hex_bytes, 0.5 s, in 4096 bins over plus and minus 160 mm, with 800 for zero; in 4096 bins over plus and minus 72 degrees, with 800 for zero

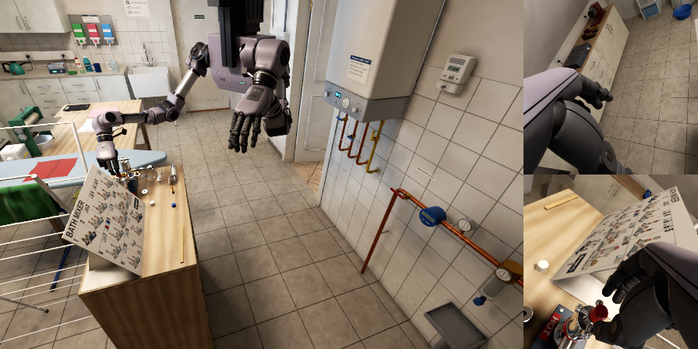R -669 662 977, 3 100 -2, 33 -3 -94, 31, tips 15 24 124, 23 70 125, 5 70 125, -11 40 66, -27 38 59. L -33 301 618, 0 100 0, 51 0 86, 96, tips 15 12 123, 26 -105 124, 5 -106 125, -16 -106 122, -40 -102 103. Base. Camera 831, 1 57 82, 100 -3 0

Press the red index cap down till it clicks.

79871481C800800800ADD800800800800800800800800800800800800800800800800800800800800800000800800800800800800800800800800800800800800800800800800
